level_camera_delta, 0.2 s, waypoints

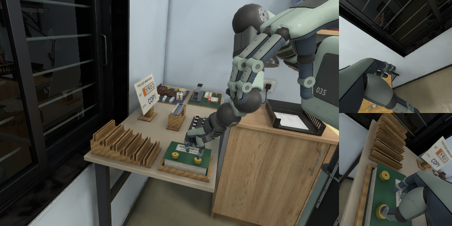R 114 409 613, 0 100 -1, -66 1 75, 21, tips 12 16 104, 13 63 106, 5 37 62, -9 34 55. L 132 70 252, 0 100 0, 99 0 15, 81, tips 13 10 103, 18 -89 104, 3 -89 105, -11 -90 102. Base. Camera 1315, 3 40 92, 100 -8 0

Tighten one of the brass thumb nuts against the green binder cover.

R486498504500420500501t500500500i500500499m500500500r500500500 L500500501500500500500 B500500500
